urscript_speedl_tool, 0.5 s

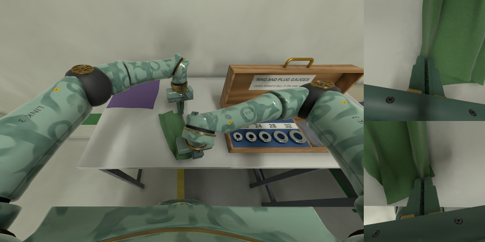R 38 455 179, -3 99 12, 97 1 22, 3. L -6 455 382, 4 98 -22, -98 -1 -21, 2. Base. Head 0 54. Camera 480, 0 81 58, 100 0 0

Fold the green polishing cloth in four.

speedl(in_tool([0.016, -0.021, -0.090, -0.01, 0.00, -0.02]), a=5) # right
rq_move(247) # right
speedl(in_tool([0.016, 0.024, -0.090, 0.02, 0.00, 0.00]), a=5) # left
rq_move(248) # left
set_base([0.000, 0.000, 0.000])
set_head([0.00, 0.00])
